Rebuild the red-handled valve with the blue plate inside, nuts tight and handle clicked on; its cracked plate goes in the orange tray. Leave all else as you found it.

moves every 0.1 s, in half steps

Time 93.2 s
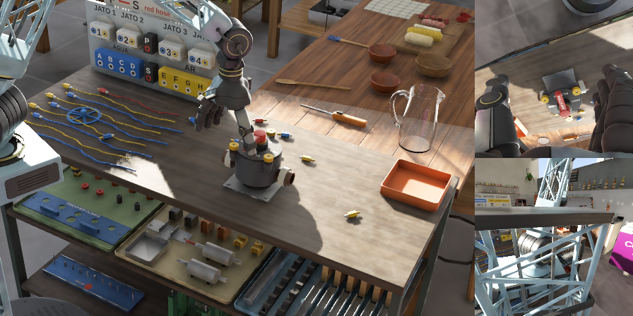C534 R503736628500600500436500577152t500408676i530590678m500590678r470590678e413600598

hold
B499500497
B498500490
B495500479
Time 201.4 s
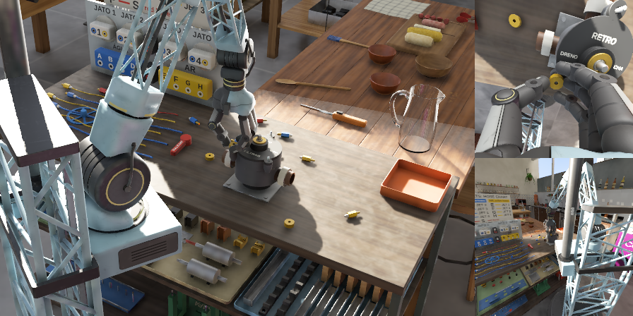C534 R506759658500600500598500478022t500481675i530510675m500526679r470511675e482600587

R501500496500398503500t500511496i500500501m500484496r500500501
R500500497500398500500t500509497i500502501m500487497r500502501
R500500497500396500500t500507497i500503501m500488497r500503501e537510475
R501500499499394501500t500506498i500503501m500489497r500503501
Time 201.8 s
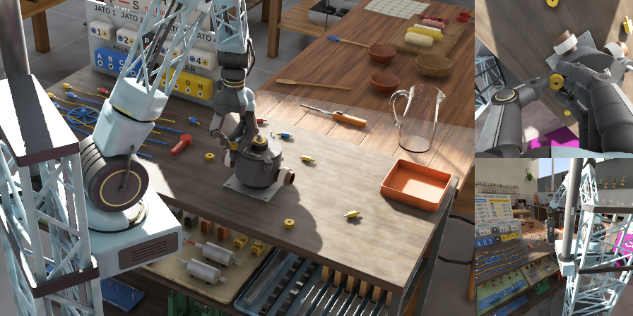C534 R506758657501600500588499548022t500480675i530512676m500526679r470512676e488602583

R503500497500394503500t500504499i500503501m500490497r500503501
R501500499500394503500t500504499r500503501
R501500499500394500500m500490497e548518472
R501502499500394500500
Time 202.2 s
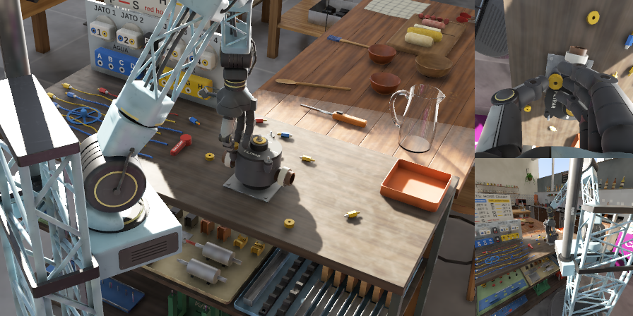C534 R506758657501600500531500595023t500479676i530514677m500525679r470515677e497605578

R501500499500394500500
R503500500499394501500
R503500500499394501500
R503500500499394501500e560536470
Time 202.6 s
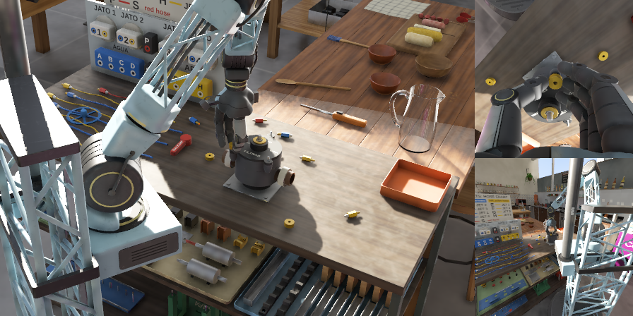C534 R507758657500600500458500591023t500479676i530514677m500525679r470515677e507609572

R503500500500394500500
R503500500500394500500t500507498m500490497r500499500
R501500501500396500500e560542472
R501500501499398501500
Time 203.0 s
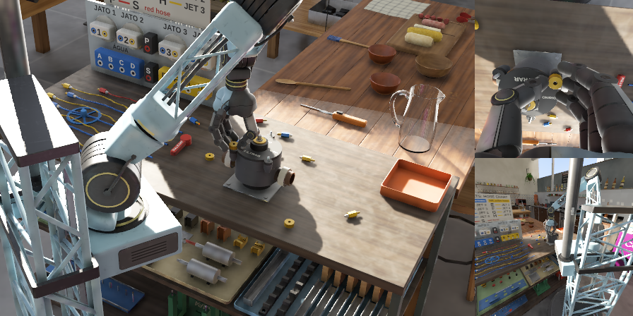C534 R507758657500600500408500539023t500479676i530514677m500525679r470515677e519617566

R503500503499400501500
R500500503500400500500t500505498m500491498r500501500e554550478
R500500503500406500500t500504498i500501500
R501500501500416500500t500503499m500493498
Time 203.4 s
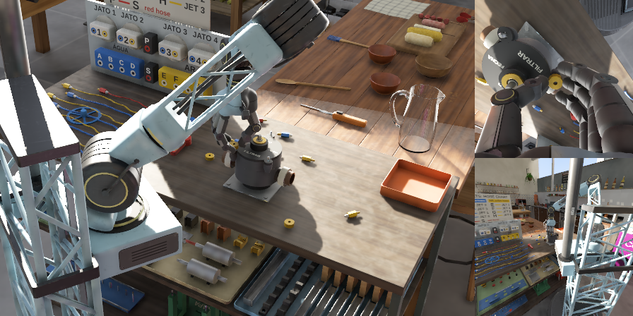C534 R507758657500600500404500472023t500479676i530515677m500525679r470515677e530627562

R500500503500442500500t500502499m500497499
R500500500500472500500t500500501i500499500m500500499r500499500
R500500500500492500500t500499500i500501500r500500499
R500500500500498500500m500501500r500501500
